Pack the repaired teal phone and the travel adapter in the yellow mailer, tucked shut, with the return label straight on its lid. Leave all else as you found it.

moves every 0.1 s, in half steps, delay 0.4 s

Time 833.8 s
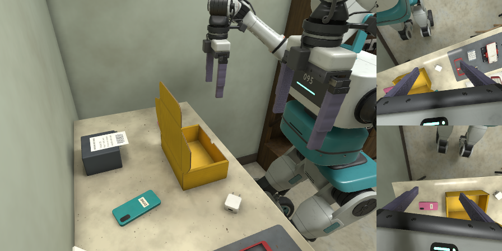C532 R528588449500600500516500401128e555532519 L560570358500600500517500401128e624519322

hold
R500496500 L500496500
R500484500e500484500 L500484500e500484500
R500468500e500468500 L500468500e500466500
R500456500e500458500 L500456500e500458500
R500450500e501456498 L500448500e499456502
R500450500e501456498 L500450500e499456502
R500456500e500458500 L500458500e500458500
R500460500e500458500 L500460500e500458500
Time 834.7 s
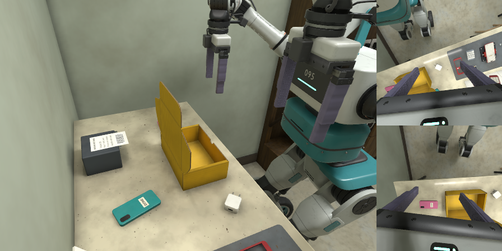C532 R528583449500600500516500401128e555528518 L560565357500600500517500401128e624515322

R500460500e500458500 L500460500e500458500
R500458500e500458500 L500460500e500458500
R500460500e500458500 L500460500e500458500
R500464500e499460502 L500464500e501460498
R500476500e499466504 L500474500e499466496
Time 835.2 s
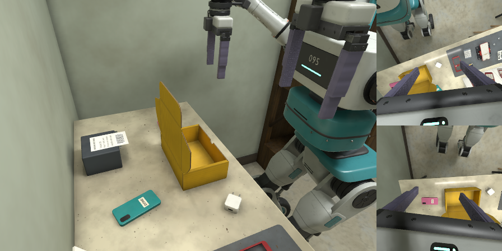C532 R528571449500600500516500401128e555517518 L560552357500600500517500401128e624503322

R500490500
hold
L500500500
hold
hold
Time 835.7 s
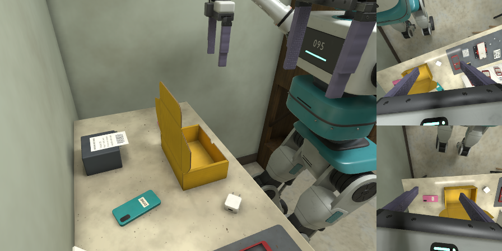C532 R528561449500600500516500401128e555506518 L560543358500600500517500401128e624492322

L499510508521494514500
L498522516539488529500
L500528517547486534500
L497526520552488533500
L493522525553490531500
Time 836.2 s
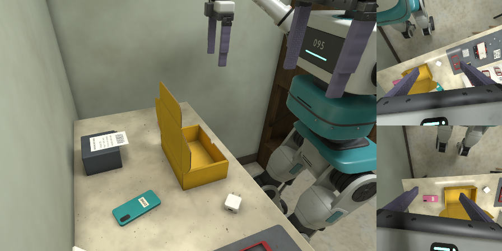C532 R528562449500600500516500401128e555505518 L560543358499600502517502401128e624492322

L493520527553494529500
L491518531553500529500
L488516534553504529500
L487514538554508528500
L484510539554512528500e515646524
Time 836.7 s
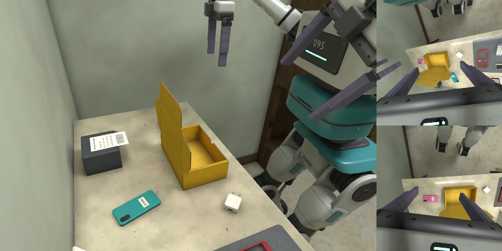C532 R528562449500600500516500401128e555505519 L559550364467583544519552417128e640521302

L483508543551514529500e516620533
L479506548551516529500e506604538
L473506558548518526500e483590536
L466506566541522521500e450576533
L465510570524526511500
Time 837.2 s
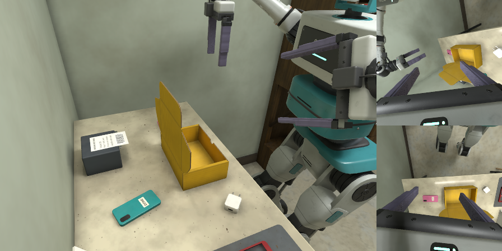C532 R528561449500600500516500401128e555505519 L555554375454534582491590458128e646573302

L466516571503526497500
L469522563482520485500
L474526550466514475500
L478532537453504471500
L482536526447496469500
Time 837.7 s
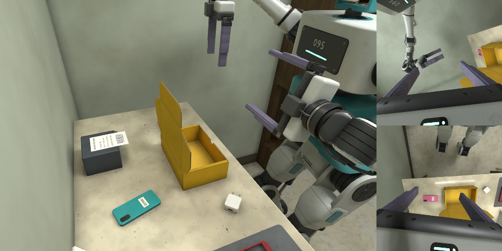C532 R528562449500600500516500401128e555505518 L547556391469501595473596491128e636589309

L486538514444488472500
L489542507443484476500
L492544499442480479500
L494546494442480484500
L499550485442482490500
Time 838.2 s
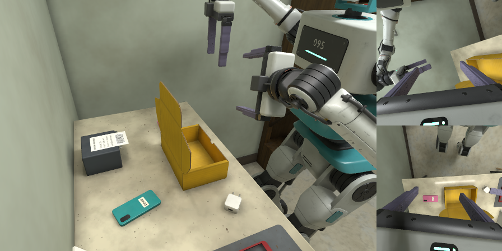C532 R528562449500600500516500401128e555505518 L541564404482540590495591458128e610576307

L502554477442484496500
L502556471441490500500
L504556465440496502500
L504554463444502503500e458468536
L506546464452506504500e472460524
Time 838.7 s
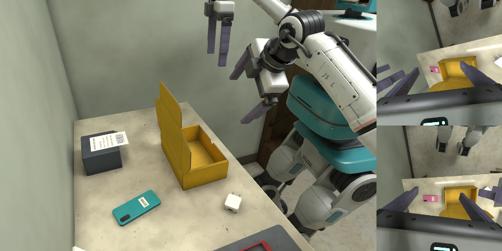C532 R528562449500600500516500401128e555505518 L540579402478586546518550415128e587558314

L504526476471506503500e488468511
Le497490503
hold
hold
B501500501
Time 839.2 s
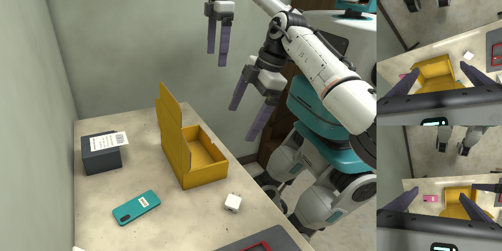C532 R528562449500600500516500401128e555505518 L541591393475597504517508402128e578550322

B509500507
B524500517
B539501528
R492504497 B549502535
B551502537
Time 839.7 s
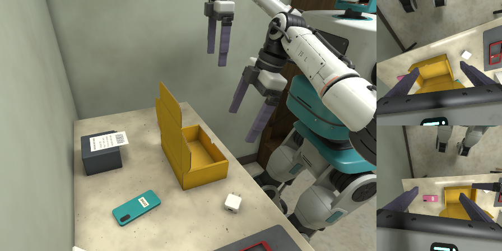C532 R528561449500600500517500401128e554505518 L541591393475597503516507402128e578549322

L501500498 B546501534
B535501526
B519500515
L503498503
hold
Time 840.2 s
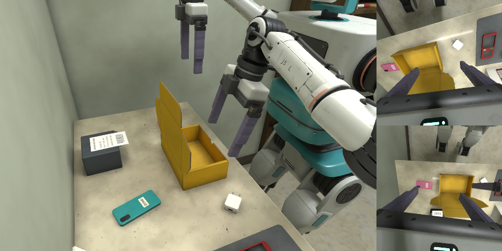C532 R502562429500600500529500404128e519505501 L522592375475597500529507405128e568549309

hold
hold
hold
hold
hold
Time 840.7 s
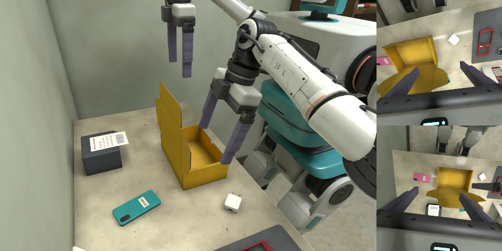C532 R498561425500600500532500405128e513505497 L520591372475597499531507405128e567549307

R493508525500516500460 L494486481502498501460e518478485
R486516552499534497460e504500525 L484470460504496499460e534466476
R483518571497550497460e513518564 L469456444509492499460
R481522578497560497460e516526574 L455452435514490496500
R478522579499564497460e520520571 L435464439513488494460
R480520574499566496460e520518562 L419488448511486493475
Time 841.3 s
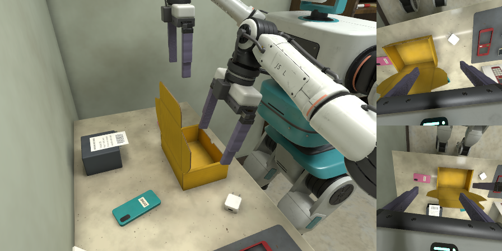C532 R496563428500600500523500403126e514505502 L519589368475597500532508406128e570545304

R481520572499566496460e522520559 L408520465508484490500
R482520570499564496460e525522556 L407546480503484486500
R481520572499564496463e526524554 L413564495497484484500
R480520574499564496500e526528552 L422578504493484483500
R480522576499564497500e529530551 L430588511489484483500
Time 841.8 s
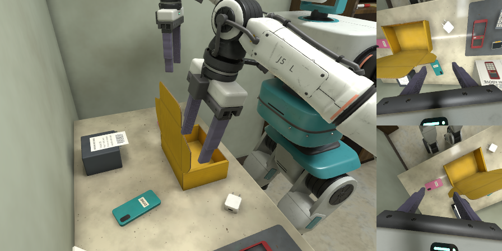C532 R491568449503600497466498406073e519512521 L502581353480598509543517411080e569544305

R479522577499562497500e531532549 L437592516488484485500
R482518568499552497500 L444590520491490490500
R486514552501536498500 L450588521493496495500
R492508529501518498500 L460572518
R497502509 L472554513497500501500
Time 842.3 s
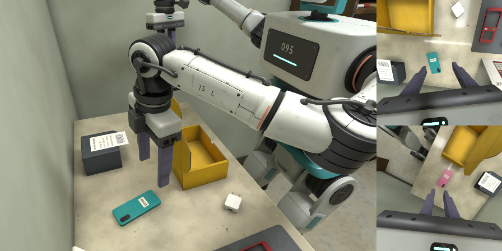C532 R486574467504600493421499438026e525518533 L482598352495600505557507418080e554547320

L485528507
L495510502
hold
hold
hold
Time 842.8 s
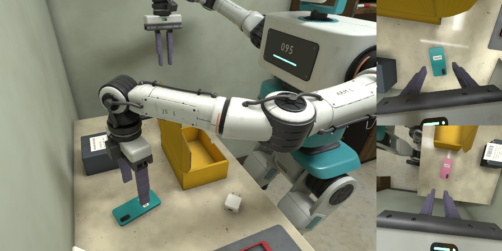C532 R483577479504600491407500464026e530523540 L470619357501600500561500421080e543554339

hold
L499500502
hold
hold
L499500502
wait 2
L500524500
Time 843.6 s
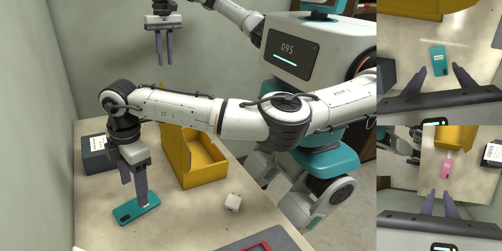C532 R483577478503600492407500463026e530523540 L470620357500600500561500421080e543554339

L500548500
L501554498
L501548498
L500540500
L500532500
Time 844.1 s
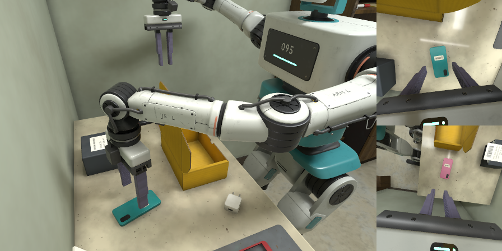C532 R483577478503600492407500463026e530523539 L470623357500600500561500421080e543555340

L500518500
L500506500
hold
L500500500500500500472
hold
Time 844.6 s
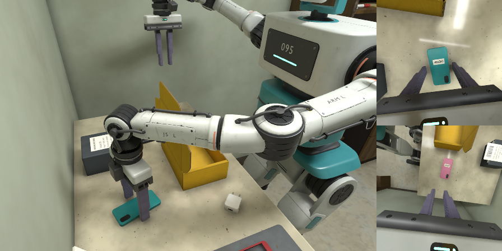C532 R483577478503600492407500463026e530523539 L470634357500600500561500421080e543561341

hold
hold
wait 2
L500500500500500500493
L500500500500500500504
hold
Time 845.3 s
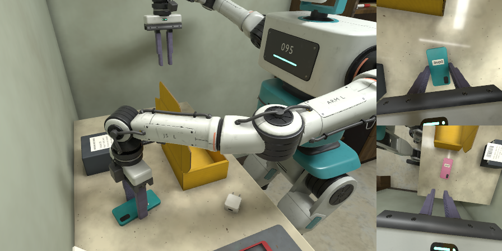C532 R483577478503600492407500463026e530523540 L470635357500600500561500421057e543562342

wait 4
L501478498
L505454493500498500500e503474480
L524442475497496501500e517468447
L548442453496496501500
L572446441494496498500
L589452440494494498500
L600456453494496498500
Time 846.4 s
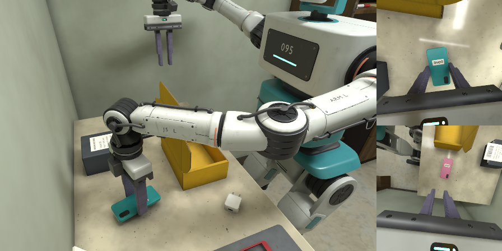C532 R483577479504600492407500463026e530523539 L472627355499600499562499421057e545557336

L604460465495498496500
L607462485
R500500500 L609462505497500497500e560484449
L604466529497502497500e544486467
L594472552497504497500e523484483
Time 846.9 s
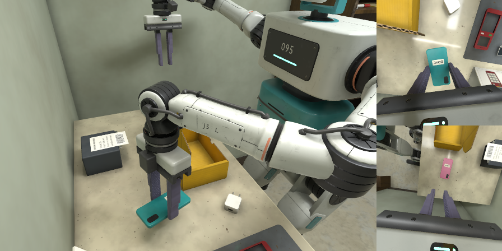C532 R483577478504600492407500463026e530523540 L493615342499600493564496424057e559554315

L576480578499506496500e498472499
L558484599501508496500e470474519
L533492611503510497500e445488540
L512500615503512497500
L490506617505514498500
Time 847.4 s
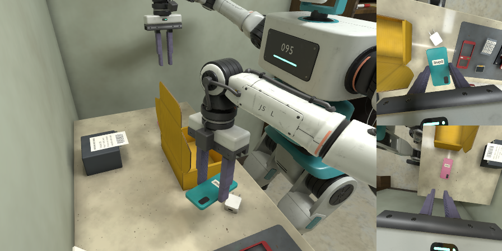C532 R483577478503600492407500463026e530523539 L522606351500600490562492422057e572549303

L473512618506516500500
L459516615506518500500
L450518612508518501500
L441520606508518501500e453508585
L440520598508518503500e460504583
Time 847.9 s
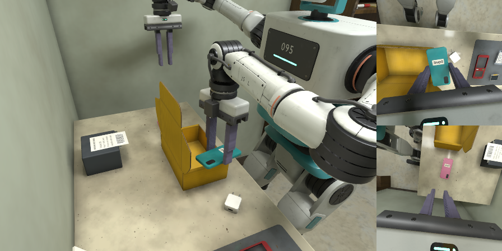C532 R483577478503600492407500463026e530523539 L523606382501600493552493415057e554548320

L449518579508514503500
L459512556506510502500
L475504527
L491502507
hold
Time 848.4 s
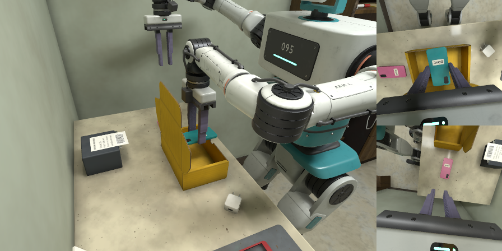C532 R483577479504600492407500463026e530524539 L509612410501600498538498408057e541551343

hold
L500500500
hold
hold
L501500498
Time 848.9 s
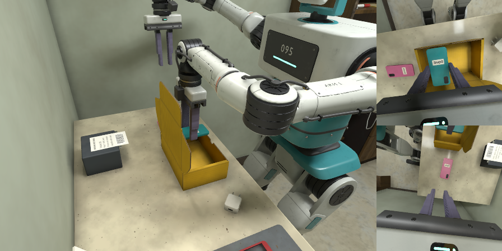C532 R483577478503600492407500463026e530524539 L506612413500600500536500407057e540551347

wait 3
L492522497
L485544495
L489562496
L494568498
L500560500
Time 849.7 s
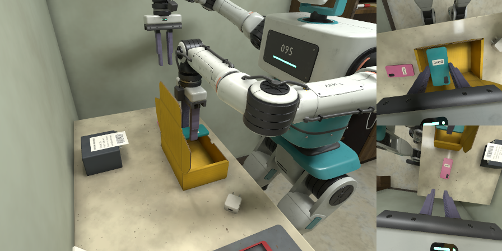C532 R483577478503600492407500463026e530524539 L506613413500600500536500407057e540552347

L500544500
L500534500e504512499
L500528500500500500511e501504503
L500516500e503506499
Le501502498
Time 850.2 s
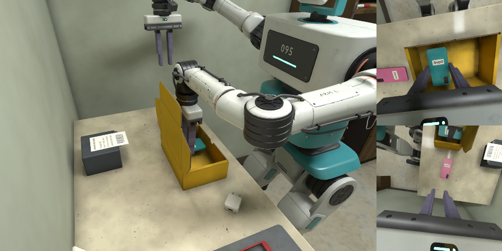C532 R483577478503600492407500463026e530524539 L504629412500600500536500407057e541561347

hold
hold
hold
hold
hold
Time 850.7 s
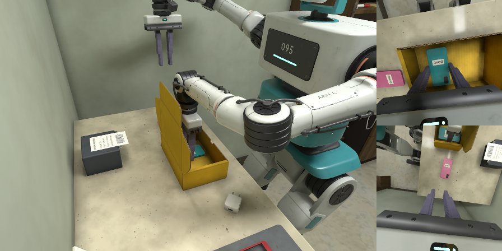C532 R483577478504600492407500463026e530523539 L504634412500600500536500407057e541562347

hold
hold
L500496500
L500472500
L500446500
L500424500
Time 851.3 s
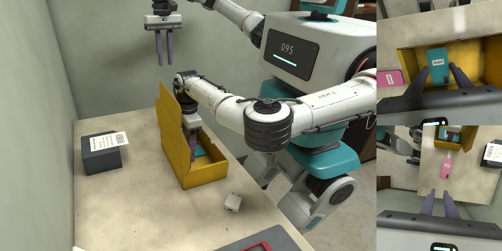C532 R483577478503600492407500463026e530523539 L504634412500600500536500407068e541562347

L504414495499498502500
L521424471494486504500
L540442442488474509497
L554458419485464512500
L561468407485456512500e530472428
